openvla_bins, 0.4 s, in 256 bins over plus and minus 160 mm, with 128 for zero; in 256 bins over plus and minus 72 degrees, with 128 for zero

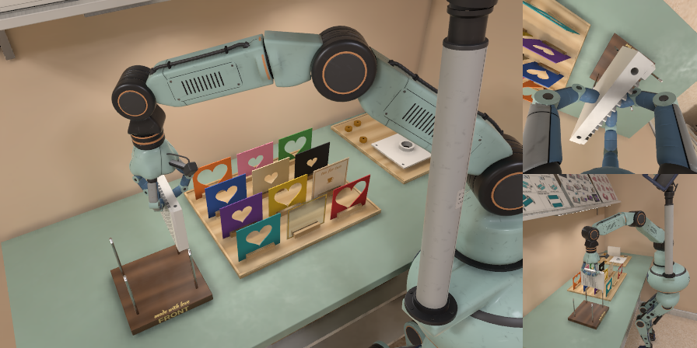R -202 55 933, 5 78 63, -86 35 -37, 21, tips 0 -25 133, 12 10 131, -12 9 130. Base. Camera 876, -4 -78 -62

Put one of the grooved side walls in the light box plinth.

133 136 137 128 127 126 10 128 129 127 128 127 128 127 127 128 128 128 128
